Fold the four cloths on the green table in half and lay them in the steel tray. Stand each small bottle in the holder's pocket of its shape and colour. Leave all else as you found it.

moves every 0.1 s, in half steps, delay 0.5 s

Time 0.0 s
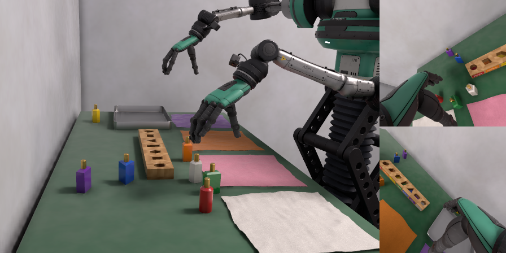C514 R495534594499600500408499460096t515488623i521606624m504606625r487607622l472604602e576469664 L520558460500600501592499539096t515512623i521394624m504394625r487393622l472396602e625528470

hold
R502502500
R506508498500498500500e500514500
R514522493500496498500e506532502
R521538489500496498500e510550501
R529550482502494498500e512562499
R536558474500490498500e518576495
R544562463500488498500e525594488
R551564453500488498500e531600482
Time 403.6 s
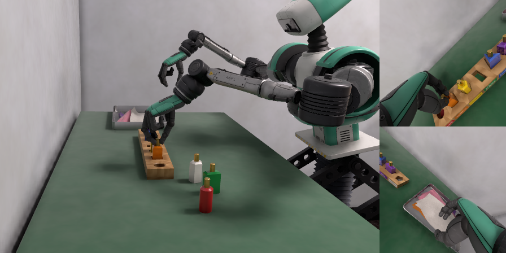C514 R485551633500600500404500471032t515523624i523570625m507570625r490540566l479539560e576537676 L484574495498600500600502501003t515463624i524447625m507442625r490458556l478458551e573531438

Lt500501500i500499500m500499500r500501500
Lt500501500i500499500m500498500r500501500
Lt500502500i500498500m500498500
Lt500502500i500498500m500498500
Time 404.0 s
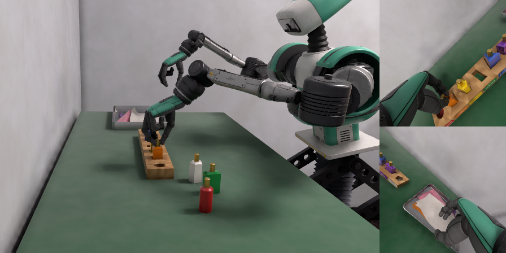C514 R485551633500600500404500471032t515523624i523570625m507570625r490540566l479539560e576537676 L484574495498600500600502501003t515463624i524447625m507442625r490458556l478458551e573531438

Lt500505500i500492500m500495500r500500501l500501501
Lt500511500i500486500m500490500r500502503
Lt500513500i500484500m500488500r500501506l500501504
Lm500492500r500501504l501503505
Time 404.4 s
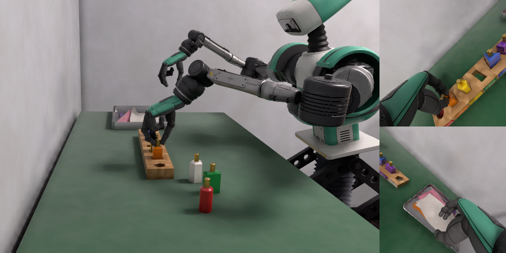C514 R485551633500600500404500471032t515523624i523570625m507570625r490540566l479539560e576537676 L484574495498600500600502501007t515464624i524446625m506440625r490458556l478458551e573531438

Lr500500503l501501506
Lr500500502
Lr500500502l500499503
Lr500500502l500500502
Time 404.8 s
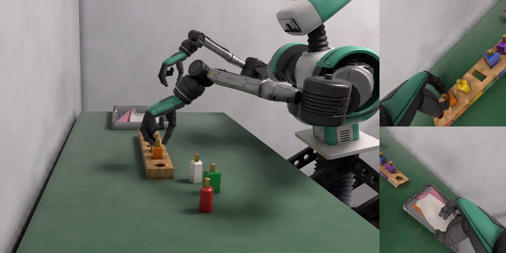C514 R485551633500600500404500471032t515523624i523570625m507570625r490540566l479539560e576537676 L484574495497600500600503501023t515472624i524435625m507433625r490459558l478459552e573531438

Lr500500502
Lr500500502
Lr500500502
hold
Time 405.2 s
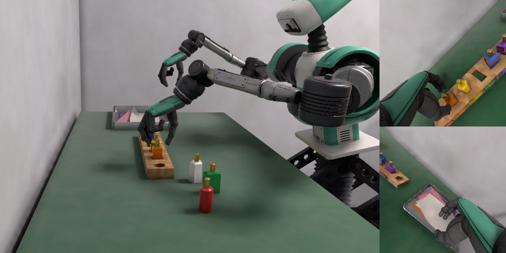C514 R485551633500600500404500471032t515523624i523570625m507570625r490540566l479539560e576537676 L484574495497600500600503501038t515479624i524427625m507427625r490460563l478460558e573531438

L500498500
L500492500
L500484500
L502476498
L506468496
L514464491
L523466483
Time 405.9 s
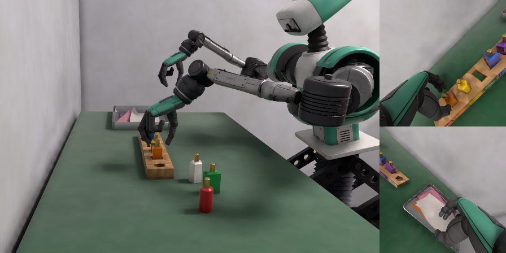C514 R485551633500600500404500471032t515523624i523570625m507570625r490540566l479539560e576537676 L484573495498600500600502501038t515480624i524427625m507427625r490460566l478461560e573531438

L533474473
L541480466500502498500
L548488460500504498500
L552494458500504498500
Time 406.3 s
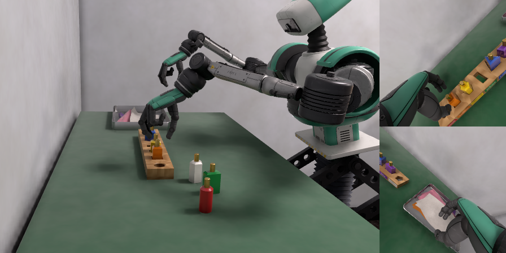C514 R485551633500600500404500471032t515523624i523570625m507570625r490540566l479539560e576537676 L485568495497600500600503501038t515480624i524427625m507427625r490460566l478461560e573530438

L554500456500506496500
L554504456500506496500
L548510462500504498500
L541512468500504498500
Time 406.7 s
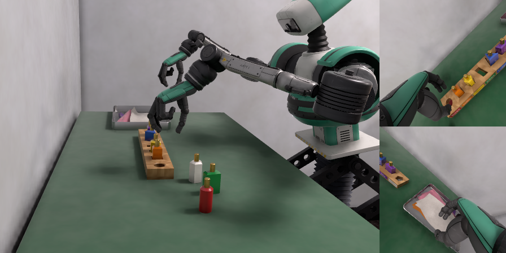C514 R485551633500600500404500471032t515523624i523570625m507570625r490540566l479539560e576537676 L492563489498600500600502500038t515480624i524427625m507427625r490460566l478461560e580528434

L531516473
L525518481
L517518487
L510514490
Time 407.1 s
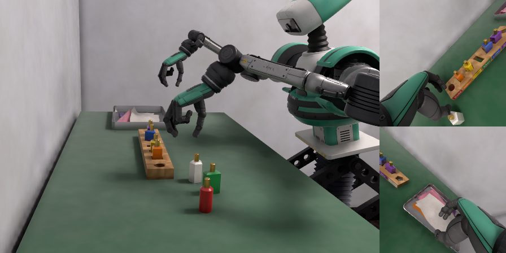C514 R485551633500600500404500471032t515523624i523570625m507570625r490540566l479539560e576537676 L504563479499600500600501496038t515480624i524427625m507427625r490460566l478461560e594528428

hold
hold
hold
L500504500t500495500i499505500m500505500
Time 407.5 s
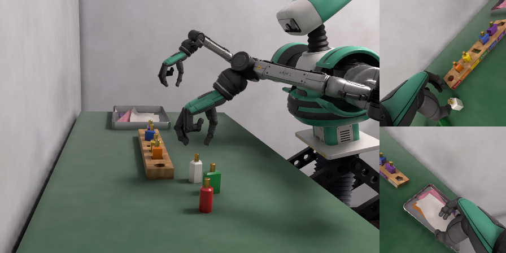C514 R485551633500600500404500471032t515523624i523570625m507570625r490540566l479539560e576537676 L510567474500600500600500494038t515480624i524427625m507427625r490460566l478461560e605527426

L500510500
L502516500i500505500m500505500
L502520500t500499500i500501500m500501500
L500522498t500495499i500502499m500503499r500500499l501500499
L500520498t500501500i500501500m500501500r499500500l501500500
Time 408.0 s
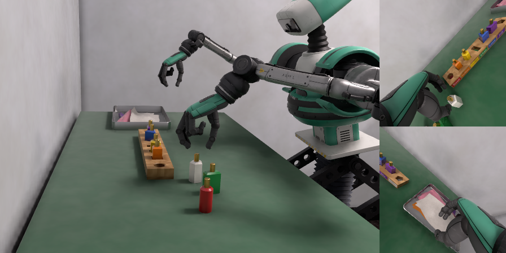C514 R485551633500600500404500471032t515523624i523570625m507570625r490540566l479539560e576537676 L511568474500600500600500494038t515480624i524427625m507427625r490460566l478461560e607527426

L500516500t500497499i500502499m500503499r500500499l500500499
L500512500t500500501i500500501m500499501r500500501l500500501
Lt500498500i500499500m500501500r501500500l500501500
L502502500t500494499i500502500m500503499r500500498l500500498
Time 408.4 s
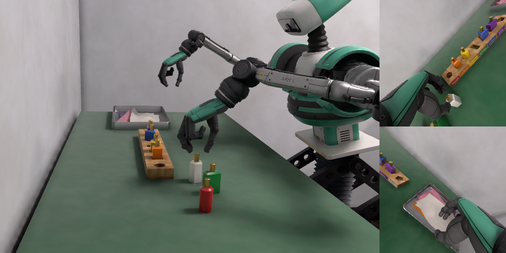C514 R485551633500600500404500471032t515523624i523570625m507570625r490540566l479539560e576537676 L511572474500600500600500495028t515475624i524432625m507432625r490460566l478461560e607528426

Lt500501500i500501500m500499500r499500500l501500500
Li500500501r500500501l500500501
Lt500500501i500501501m500502501
Lt500497500i500505500m500505500
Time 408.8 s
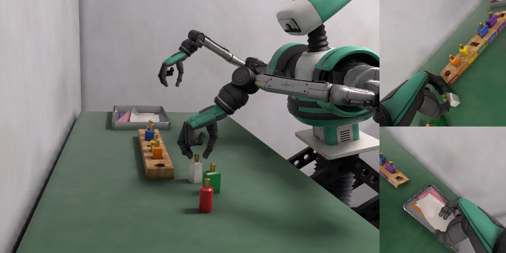C514 R485551633500600500404500471032t515523624i523570625m507570625r490540566l479539560e576537676 L511575473500600500600500494024t515473624i524434625m507434625r490460566l479461559e607528426

Lt500495500i500507499
Lt500495500i500507500m500506500
Li500505500m500505500
Lt500496500i500505500m500505500
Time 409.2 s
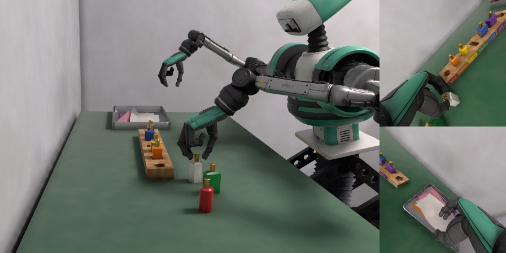C514 R485551633500600500404500471032t515523624i523570625m507570625r490540566l479539560e576537676 L511576473500600500600500494023t515472624i524434625m507434625r490460566l479461559e607528426

Lt500496500i500506500m500506500
Lt500498500i500506500m500503500
Lt500498499i500501499m500501499
Lt500493498i499502499m499503498r500500498l501500499
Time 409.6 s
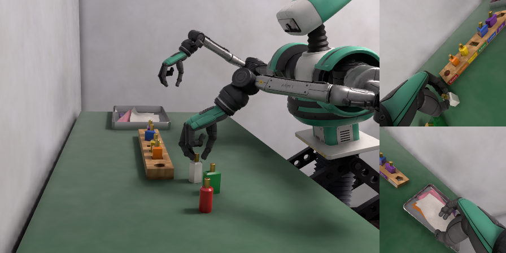C514 R485551633500600500404500471032t515523624i523570625m507570625r490540566l479539560e576537676 L511576473500600500600500495013t515468624i524440625m507439625r490460566l478461560e607528426

Lt501490497i499502498m499504498r500500497l501500497
Lt500493498i499502499m500503498
Lt500493498i499504498m500505498r500500497l501500497
Li499504499r500500497l500500497
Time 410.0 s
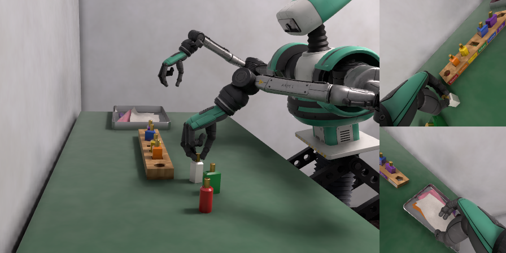C514 R485551633500600500404500471032t515523624i523570625m507570625r490540566l479539560e576537676 L511576473500600500600500495006t515466625i524446626m507444626r490460566l478461560e607528426

hold
Lr500500497l500499498
hold
hold
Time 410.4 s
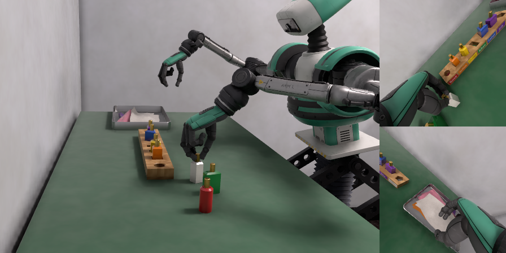C514 R485551633500600500404500471032t515523624i523570625m507570625r490540566l479539560e576537676 L511576473500600500600500495004t516464624i524445625m506444625r491460564l479461557e607528426

L500492500m500504498r499499499l500499499
L500484500
L498476506
L495470514r500499499l500499499
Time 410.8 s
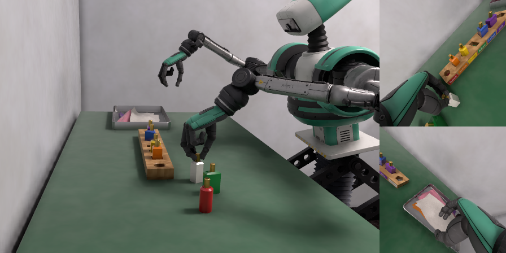C514 R485551633500600500404500471032t515523624i523570625m507570625r490540566l479539560e576537676 L511576473500600500600500495004t515464624i524446626m506444626r491460560l479460554e607528426

L491466528
L486466539
L484470551e448494510
L482476561t500491498m499505498r500499499e439494514
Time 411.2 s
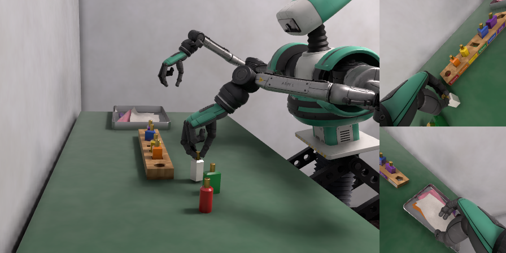C514 R485551633500600500404500471032t515523624i523570625m507570625r490540566l479539560e576537676 L511574473500600500600500495004t515464624i524446626m507444626r490459559l479459553e607528426

L481482567t500490497i499505498l500500499e433496519
L481488569m499506497r500499499e435498521
L481492569m500506497r500499499e435496525
L481496569
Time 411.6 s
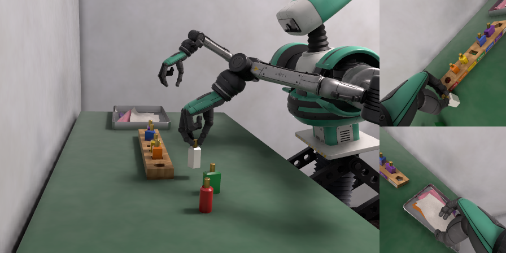C514 R485551633500600500404500471032t515523624i523570625m507570625r490540566l479539560e576537676 L509567480500600500600500494004t515464624i524446626m507444626r490458558l478458552e602528427

L481498571
L481498571
L481498571
L483498571
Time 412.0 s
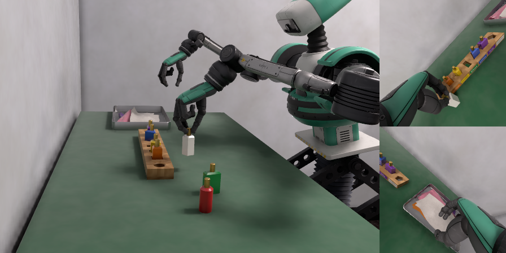C514 R485551633500600500404500471032t515523624i523570625m507570625r490540566l479539560e576537676 L504564496500600500600500495003t515464624i524447625m506444625r490457557l478458551e585527432

L483498571
L481498571e448492548
L481498569e450490552
L481496569e454492552
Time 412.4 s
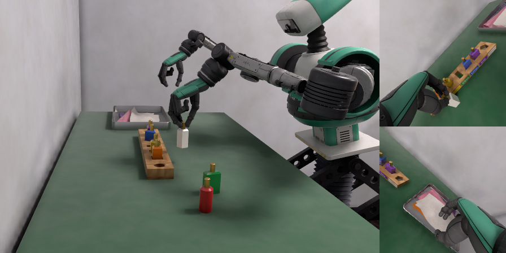C514 R485551633500600500404500471032t515523624i523570625m507570625r490540566l479539560e576537676 L500563510500600499600500494003t515464624i524447625m506444626r490457556l478458551e574527437

L483498571e456496556
L483496571e460494558
L483496571
L481498569
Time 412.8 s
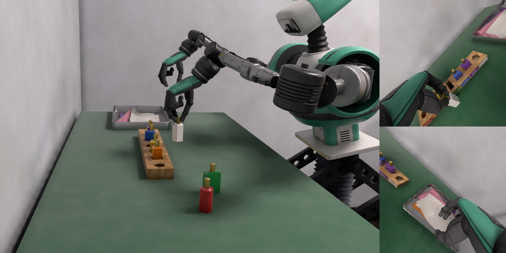C514 R485551633500600500404500471032t515523624i523570625m507570625r490540566l479539560e576537676 L496563525501600499600499494003t515464624i524447625m506444626r490457556l478458551e562527447

L477498567500500502500
L471498565
L466498561
L462498557e479492565
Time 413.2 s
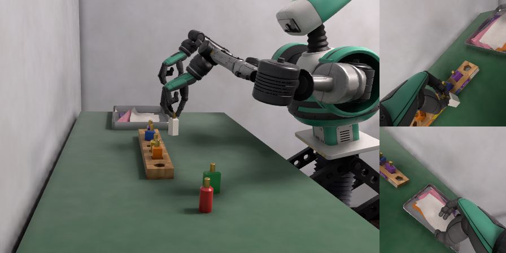C514 R485551633500600500404500471032t515523624i523570625m507570625r490540566l479539560e576537676 L492563540501600499600499494003t515464624i524447625m506444625r490457556l478458551e552525459

L458498548e484492561
L454500538e488496554
L453502524
L455504514
